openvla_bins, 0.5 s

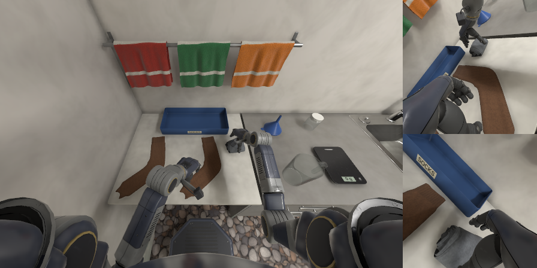R 199 51 788, -2 56 83, -24 -81 54, 96, tips 15 -10 124, 21 100 126, 4 104 125, -12 104 122, -28 103 103. L -40 185 597, 0 61 79, -50 68 -53, 46, tips 15 -16 124, 21 -77 125, 4 -77 125, -12 -78 122, -28 -80 109. Base. Head 0 52. Camera 985, 0 -62 -79

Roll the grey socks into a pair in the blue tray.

128 140 144 121 129 127 255 128 128 128 128 128 128 128 128 128 128 128 128 128 128 128 128 128 128 128 128 128 123 128 128 128 128 128 128 128 128 128 128 128 128 128 128 128 128 128 128 128 128
